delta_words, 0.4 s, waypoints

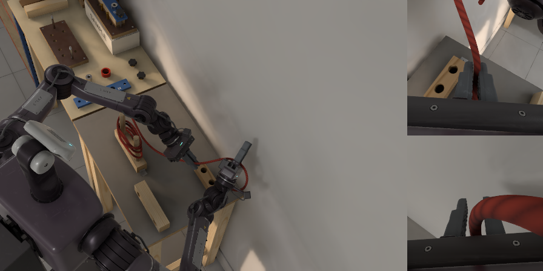R 273 1321 828, 45 -59 67, 32 81 49, 20. L 110 1464 825, 65 67 -37, -51 2 -86, 6. Base. Camera 1663, 8 84 54, 100 -10 0

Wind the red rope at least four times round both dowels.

R right 6 down 1 near 18 tipnear 1 L left 79 down 48 near 36 ccw 1 tipleft 2 close 2 B500500500
